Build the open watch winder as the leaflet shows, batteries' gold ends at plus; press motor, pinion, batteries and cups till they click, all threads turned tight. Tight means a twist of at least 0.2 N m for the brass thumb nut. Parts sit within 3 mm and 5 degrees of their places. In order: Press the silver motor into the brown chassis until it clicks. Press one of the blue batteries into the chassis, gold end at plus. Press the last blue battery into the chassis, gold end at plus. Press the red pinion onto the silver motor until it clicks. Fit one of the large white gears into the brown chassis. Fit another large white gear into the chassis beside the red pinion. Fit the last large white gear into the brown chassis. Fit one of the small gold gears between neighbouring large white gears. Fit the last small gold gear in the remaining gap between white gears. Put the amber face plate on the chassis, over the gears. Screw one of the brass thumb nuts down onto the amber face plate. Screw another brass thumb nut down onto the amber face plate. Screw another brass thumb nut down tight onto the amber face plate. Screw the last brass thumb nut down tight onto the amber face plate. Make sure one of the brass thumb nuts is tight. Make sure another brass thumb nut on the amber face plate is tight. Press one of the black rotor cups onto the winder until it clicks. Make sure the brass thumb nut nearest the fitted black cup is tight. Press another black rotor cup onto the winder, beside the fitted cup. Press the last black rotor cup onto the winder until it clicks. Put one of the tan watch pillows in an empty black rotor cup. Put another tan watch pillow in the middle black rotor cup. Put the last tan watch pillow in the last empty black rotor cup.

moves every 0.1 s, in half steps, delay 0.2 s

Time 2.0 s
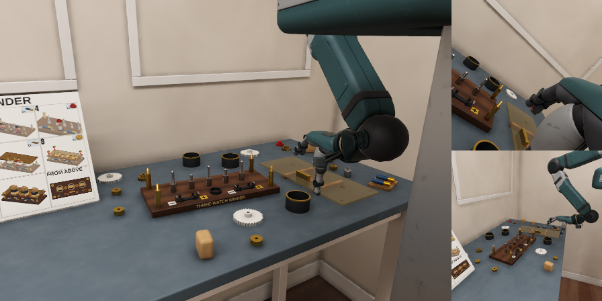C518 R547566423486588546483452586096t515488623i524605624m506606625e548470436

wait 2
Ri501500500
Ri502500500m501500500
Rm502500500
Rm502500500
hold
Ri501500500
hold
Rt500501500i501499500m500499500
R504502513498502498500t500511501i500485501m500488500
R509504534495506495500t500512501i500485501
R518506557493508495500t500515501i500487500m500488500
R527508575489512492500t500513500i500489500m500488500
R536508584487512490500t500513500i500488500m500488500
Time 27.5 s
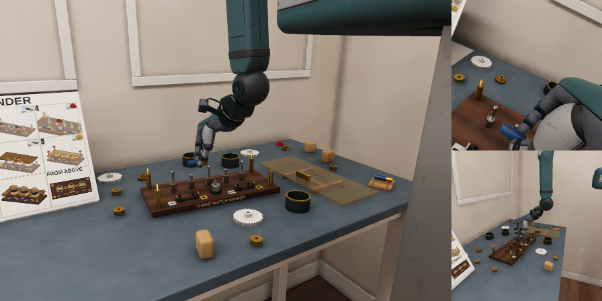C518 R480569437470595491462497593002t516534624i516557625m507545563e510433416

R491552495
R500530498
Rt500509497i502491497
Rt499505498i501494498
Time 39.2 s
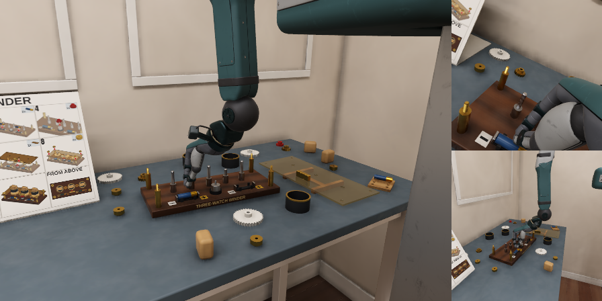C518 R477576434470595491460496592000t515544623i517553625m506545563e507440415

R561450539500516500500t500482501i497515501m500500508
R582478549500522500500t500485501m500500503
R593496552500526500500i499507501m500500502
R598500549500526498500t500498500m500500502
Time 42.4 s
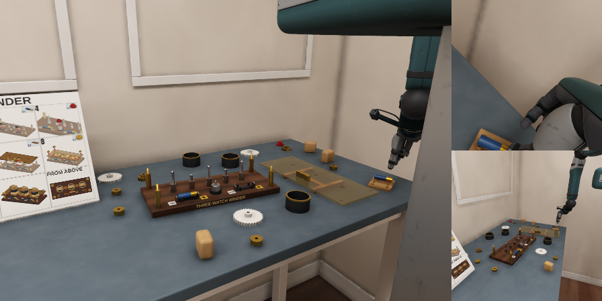C518 R621579469487597518569496572012t515528624i515568626m506543574e607441430

R487510508495488495500
R475522517491478491500
R478534515491478491500
R484542510495486493500
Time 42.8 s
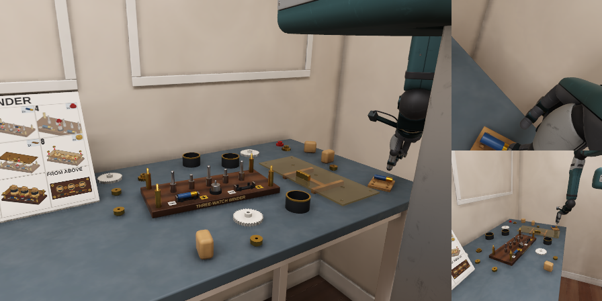C518 R619581471489598514563497578012t515528624i515568626m506543574e605443431

R491542505498492498500
R498532502
R500518500500500500500
R500506500
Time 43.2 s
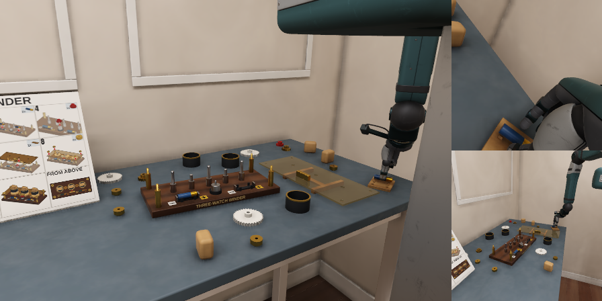C518 R617589472491599510557497582012t515528624i515568626m506543574e604451432

hold
hold
Rt500503501i500493500
hold
Rt500504500i500493499
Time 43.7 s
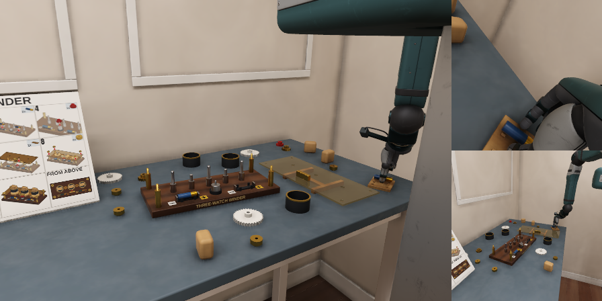C518 R617590472491599510557497582012t515528624i515567626m506543574e604452432

Rt500506500i501493500
Rt500507499i501494500
Ri501500500
Ri500501499
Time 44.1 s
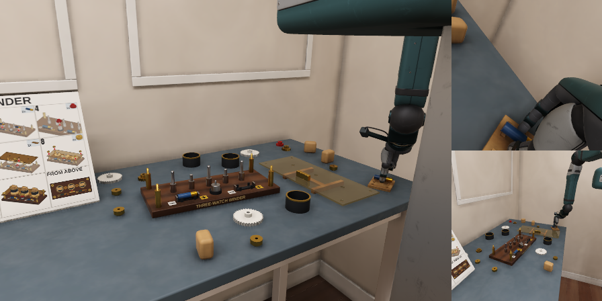C518 R617590472491599510557497582004t515533625i516559627m506543574e604451432

Rt500506498i501491497m500500499
Rt501510497i502484495m500500497
Rt501514495i503480493
Ri503482494m500500497
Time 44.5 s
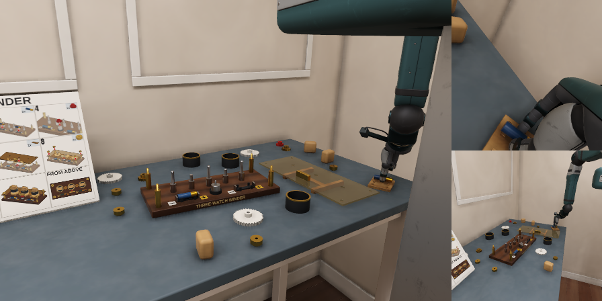C518 R617590472491599510557497582001t515534624i516558626m506543573e604452432

Rm500500497
Ri503482494m500500497
Rm500500497
hold
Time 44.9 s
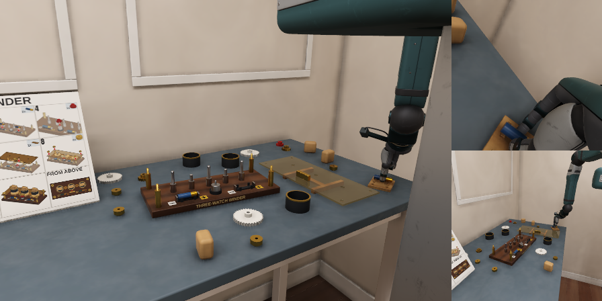C518 R617590472491599510557497582001t515534624i516557626m507544569e604452432

R496490499m500500497
R490468502500498500500
R468456511500492500500
R433464516500484500500i503484494m500500497
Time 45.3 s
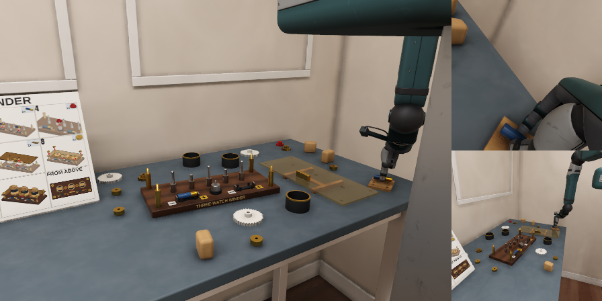C518 R616587472491599510557497582001t515533624i516556626m507544566e603449433

R406476520500478498500
R396482521500474498500
R392484516498474500500t502515495m500501499
R391484512498474500500
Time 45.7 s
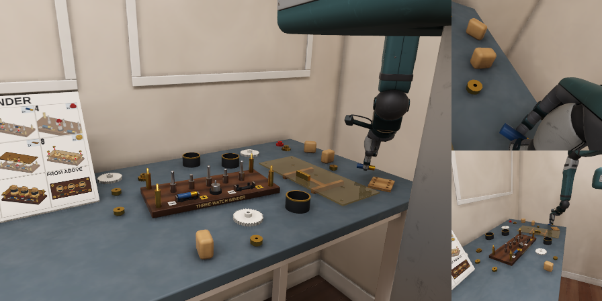C518 R599581476490599509544496590001t515533624i517556626m507544564e592442437

R388484506500474500500
R389484500500474500500
R389482496500474500500
R390482490500474500500
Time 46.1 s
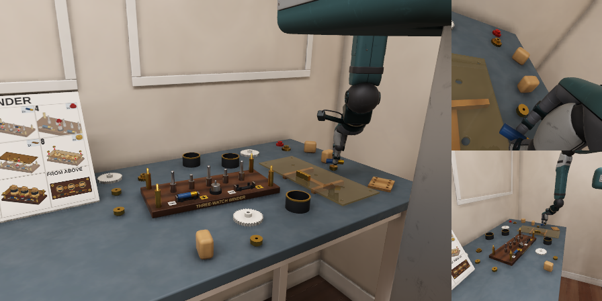C518 R576577477490599506525497597002t515534624i517556626m507545563e577439439

R389482484500472500500
R390484480500472500500
R391484472500472500500
R394482464500472498500
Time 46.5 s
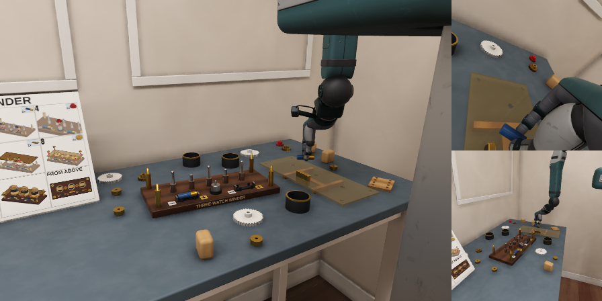C518 R553574474490599504505497600002t515534624i517556626m507545563e561435439

R398482454500470498500
R402484449501470496500
R405482443501468496500
R406482438501468496500
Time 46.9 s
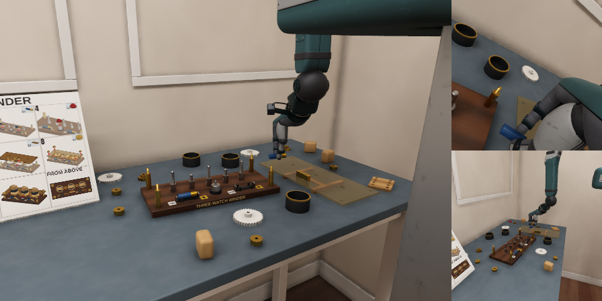C518 R532570465491600502483496599002t515534624i517556626m507545563e545431436

R418500439500472498500
R435530448500476498500
R457550463500484498500
R478554483
